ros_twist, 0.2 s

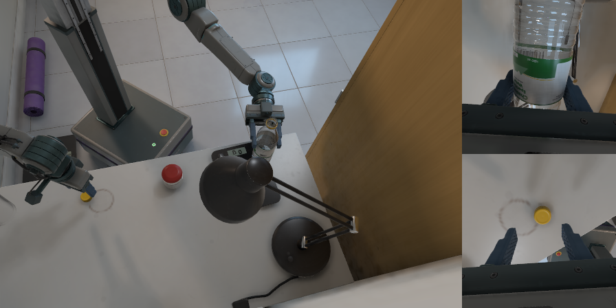R 416 -505 72, 0 1 -100, -98 -20 0, 62. L 797 -133 145, 54 -84 0, 84 54 0, 60. Camera 898 -588 920, -19 42 -89, 85 52 6

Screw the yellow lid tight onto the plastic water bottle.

right_twist: {linear: {x: -0.007, y: -0.007, z: -0.004}, angular: {x: -0.01, y: -0.01, z: 0.01}}
right_gripper: {position: 0.062}
left_twist: {linear: {x: 0.000, y: 0.000, z: 0.000}, angular: {x: 0.00, y: 0.00, z: 0.00}}
left_gripper: {position: 0.051}
